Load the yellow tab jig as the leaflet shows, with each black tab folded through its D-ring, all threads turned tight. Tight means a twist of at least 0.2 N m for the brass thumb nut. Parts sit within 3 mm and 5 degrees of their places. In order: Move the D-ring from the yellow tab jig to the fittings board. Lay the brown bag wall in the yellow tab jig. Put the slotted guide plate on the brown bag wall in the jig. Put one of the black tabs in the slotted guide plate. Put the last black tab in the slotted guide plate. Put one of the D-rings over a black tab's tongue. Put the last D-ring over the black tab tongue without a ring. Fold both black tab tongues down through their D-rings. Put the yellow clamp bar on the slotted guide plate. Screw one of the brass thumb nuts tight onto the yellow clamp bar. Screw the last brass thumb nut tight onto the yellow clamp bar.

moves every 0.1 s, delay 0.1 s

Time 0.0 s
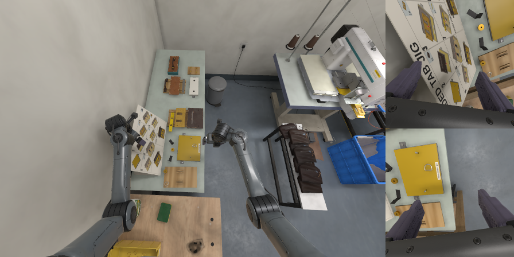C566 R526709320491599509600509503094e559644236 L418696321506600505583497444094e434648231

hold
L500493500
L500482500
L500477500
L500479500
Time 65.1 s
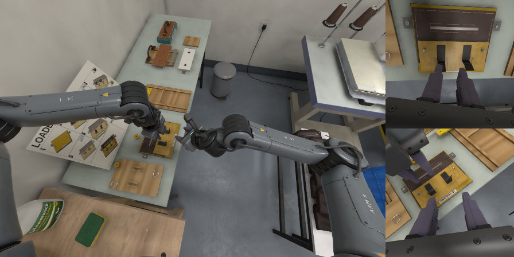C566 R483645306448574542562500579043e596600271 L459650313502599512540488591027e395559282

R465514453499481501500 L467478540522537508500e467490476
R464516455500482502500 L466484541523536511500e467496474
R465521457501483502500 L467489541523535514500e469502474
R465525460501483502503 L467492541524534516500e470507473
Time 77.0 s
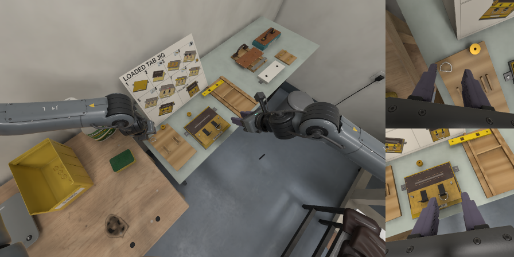C566 R549638326467577555585499553040e630584244 L446661316497597524598498521045e387556277

R557506502503519501500 L499522499
R554506502503519501500 L499511501
R548505503504517502500 L499503501500500500500
R537504502504514502500 L500500501
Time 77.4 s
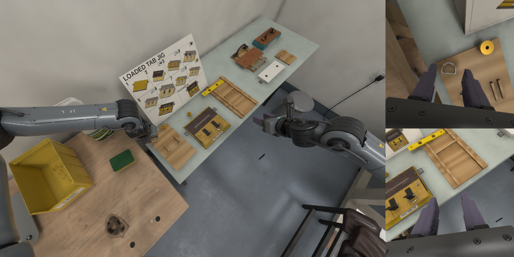C566 R574640327483574566596499526040e638581229 L445670315495598520597500523045e390563279

R524503501503510501500
R512502501502505500500
hold
hold
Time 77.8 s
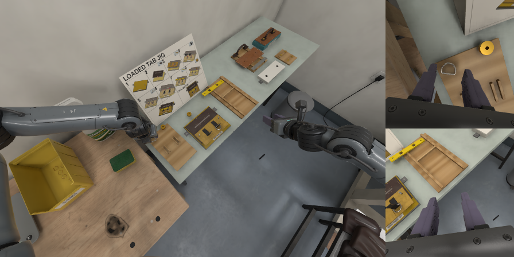C566 R583641327490571570599500514040e640579222 L445670315495598520597500523045e390563279

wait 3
R499500500
hold
R499500500
hold
hold
L499509501500498500500e504503503
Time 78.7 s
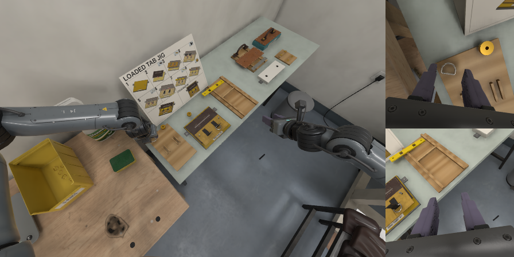C566 R582641327490571570599500514040e640579223 L445670315495598520597500523045e390563279

L499518502500496500500e507509506
L500520501e505511505
L500517501
L499510501
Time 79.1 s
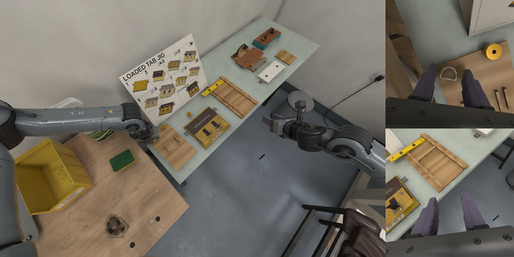C566 R582641327490571570599500514040e640579223 L445677316495598520596500527045e392566280

hold
L500500500
L500500500500500500460
L500500500500500500460
L500500500500500500460
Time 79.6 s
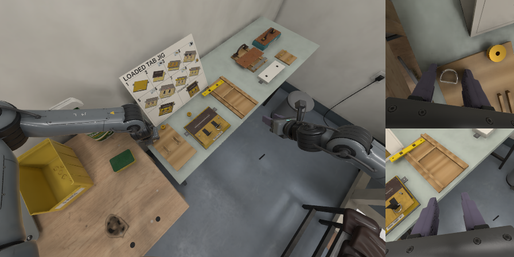C566 R582642327490571570599500514040e640579223 L445679316495598520596500527045e392567281

L500500500500500500460
L500500499500500500490
L500500499500500500490
L500500500500500500490
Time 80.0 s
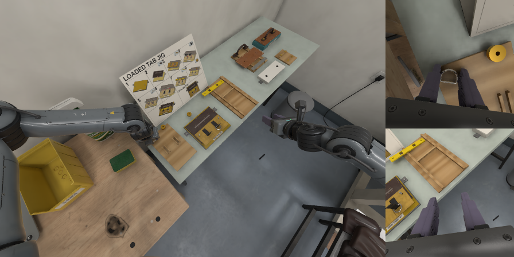C566 R582642327490571570599500514040e640579223 L445679316495598520596500527032e392567281

hold
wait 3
L502487500499502501500
L506474500499506501500
L517468502497520502500
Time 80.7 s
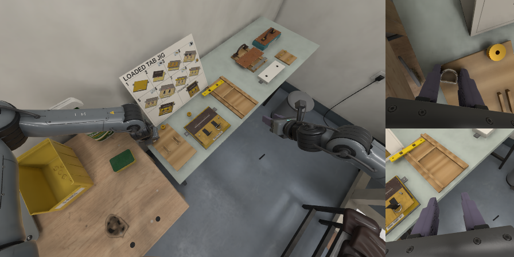C566 R582642327490571570599500514040e640579223 L445677316494598520597500525032e392566281

L529468501494534503500
L538473501493540504500e528476512
L542479501493541503500e534479513
L544484502494541502500e535485512
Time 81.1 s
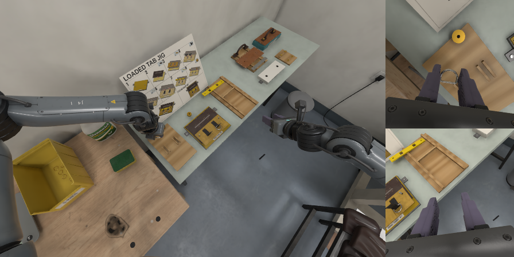C566 R582642327490571570599500514040e640579223 L457663316498599514598505481032e399557284

L544488502495541501500e535488510
L545491501495542500500
L545493501495542499500
L546494502496542498500
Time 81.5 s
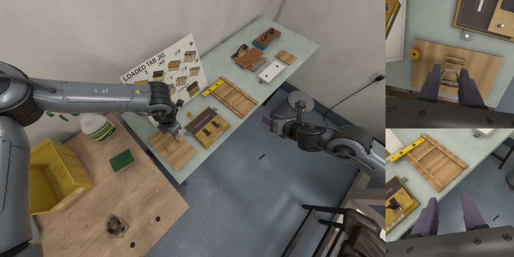C566 R582642327490571570599500514040e640579223 L476657317502600506567503426032e416551288

L546496502497541497500
L545499501497541496500
L545501501498542495500
L544503501499542495500
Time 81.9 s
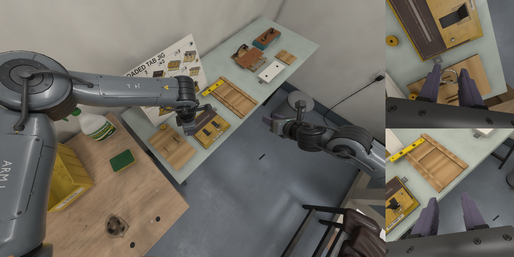C566 R582641327490571570599500514040e640579223 L497656318507600497509496401032e434549290

L542505501499541494500
L537508501499540493500
L532511501499537493500
L521514501500525495500e523516497
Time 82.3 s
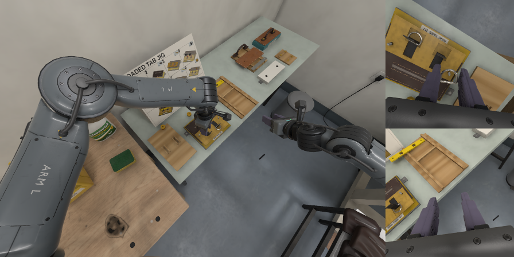C566 R582641327490571570599499514040e640579223 L515658318511599489448496415032e452551289

L511514500500513497500
L503509500500506498500
hold
hold
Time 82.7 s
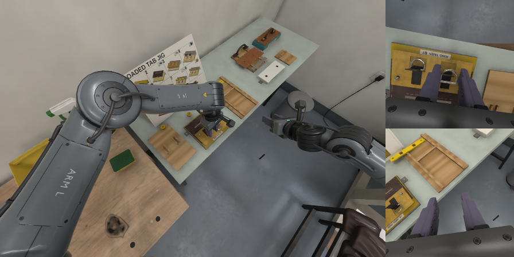C566 R582642327490571570599500514040e640579223 L522663318513598485427499431032e458557288

hold
L500504500501499500500
L500509501e501510500
L500514501e501515501
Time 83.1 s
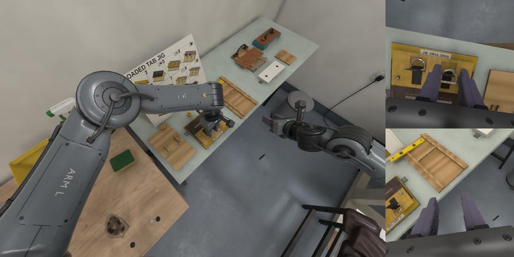C566 R582642327490571570599500514040e640579223 L522664318514598486428500431032e458557288

L499516501e502516499
L499516500e502513500
L499515500e503511499
Re500501501 L500514500e503510499
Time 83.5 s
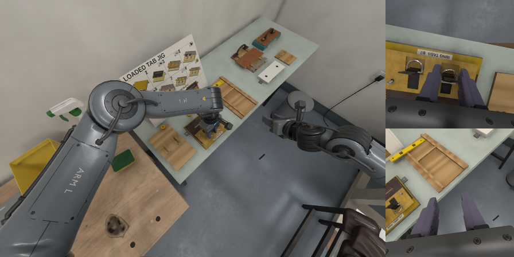C566 R582643327490571570599500514040e640579223 L521672319514598486428500431032e459564289

L500513499500500501510
L500506499500500501508
L501501501
hold
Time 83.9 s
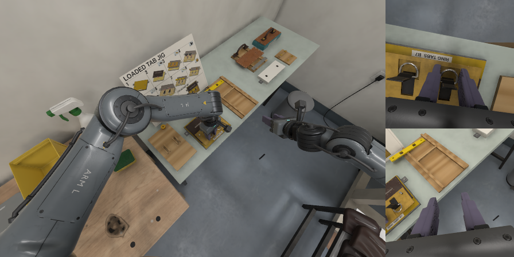C566 R582642327490571570599500514040e640578223 L521676318513598486428499431032e460567288

hold
hold
hold
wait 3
R488496494499495500500 L499488501
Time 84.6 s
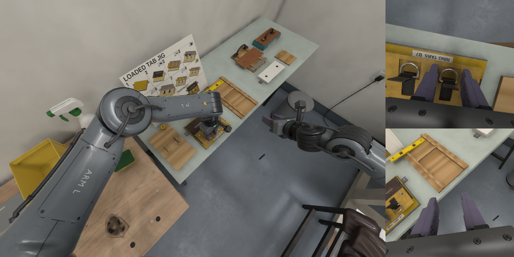C566 R582642327490571570599500514040e640578223 L521676318513598486428499431040e461567288

R475493488498489500509 L499476502
R460499486498483500500 L498469503
R447508485499480500516 L496466502500498500500
R443516486500480500500 L490460505504491499500
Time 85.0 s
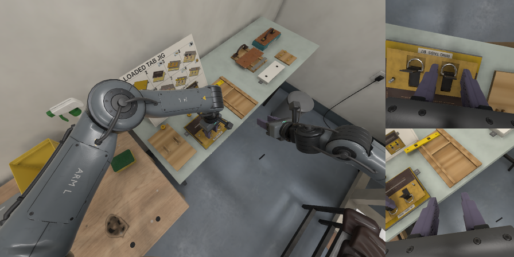C566 R572641323480572566596500530040e639579224 L521667319513598486428500431040e458561289

R442521489500481500504 L484454509507484499500
R445526494500482501500 L477452513509477498500
R450530499501484501500e483523526 L472453515512472496500
R457534503501487501500 L467456516513469494500
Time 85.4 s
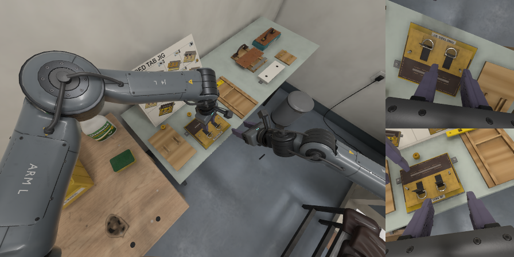C566 R547650318461572557583500556058e634588233 L514648323517599499446508416040e443547289

R464533507501490501500 L463458516512468491500
R476527508500494501500 L462459517512468489500
R487519507500497500500 L461460517512468487500
R496510504 L461462517512468484500
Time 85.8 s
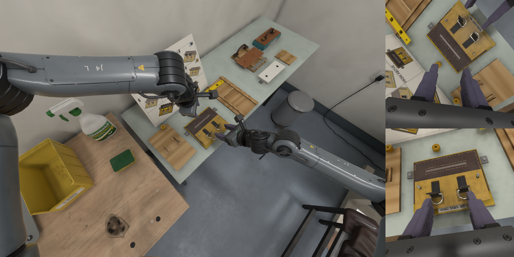C566 R531663321452571551573501568058e626598243 L498628330523593528494530405040e418538285

R499502501 L459463518512469481500
L458462518512470478500
L457463518512471476500e449506471
L457464517512472473500e451511468
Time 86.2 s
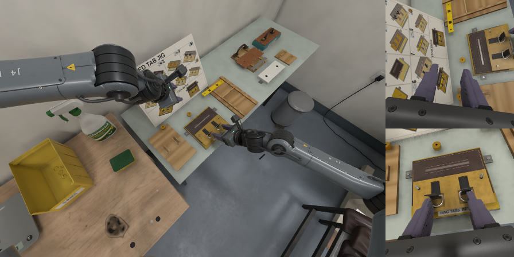C566 R530666322451571551572500569058e625599244 L480610338527578557547541422040e393537275

L458466516511474471500e454518467
L461468515511477470500e458523467
L466472514511480471500e465524469
L475481510509486477500
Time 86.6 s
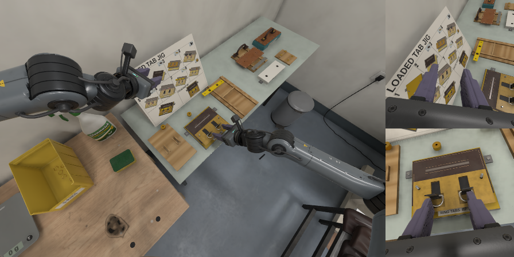C566 R530666322451571551572500569058e625599244 L461595345528553580587521455040e373545261

L485488506506491484500
L494494503503496492500
hold
L500501500500500500500
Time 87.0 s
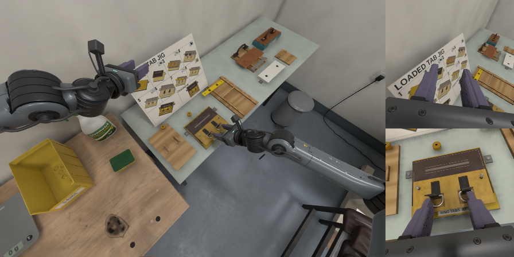C566 R530666322451571551572500569058e625599244 L453588348527538589596500471040e365551253

L500501500
R499502501
R494507506
R488511512
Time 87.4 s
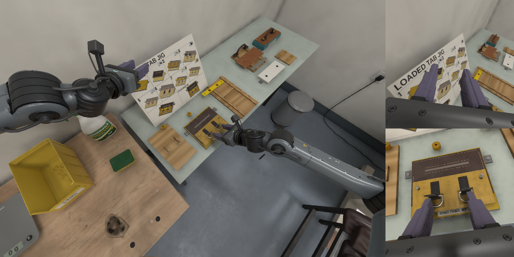C566 R529666322451571551572500569058e624599244 L453589348527538589596500471040e365551253

R484509516
R484509516500500500500
R485505515
R488503513
